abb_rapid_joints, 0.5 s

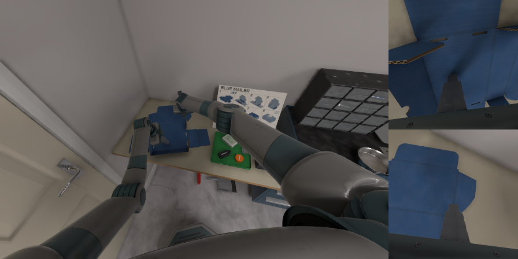R joints 66 2 -85 32 54 -51 46, 867 -93 61, 44 -3 -90, -8 -100 0, 0. L joints 30 -7 -6 69 16 -87 94, 693 51 20, 16 -35 -92, 98 -5 19, 0. Torso joints 924. Base. Head -12 50. Camera 133 -15 794, 62 -13 -77, -21 -98 0
T_ROB_R: MoveAbsJ [65.5,2.4,-85.4,32.3,53.9,-50.8,45.8], vmax, fine, tool0;
T_ROB_R: g_MoveTo 0.0;
T_ROB_L: MoveAbsJ [30.1,-6.6,-5.8,69.1,15.9,-86.9,94.3], vmax, fine, tool0;
T_ROB_L: g_MoveTo 0.0;
Set_torso [923.5];
Set_base [0.0,0.0,0.0];
Set_head [-12.0,50.0];

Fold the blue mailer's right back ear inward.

T_ROB_R: MoveAbsJ [65.0,2.8,-85.4,31.7,53.4,-49.7,45.3], vmax, fine, tool0;
T_ROB_L: MoveAbsJ [30.4,-6.6,-5.6,65.9,15.8,-84.1,93.4], vmax, fine, tool0;
T_ROB_L: g_MoveTo 0.2;
Set_base [-0.2,0.0,0.0];
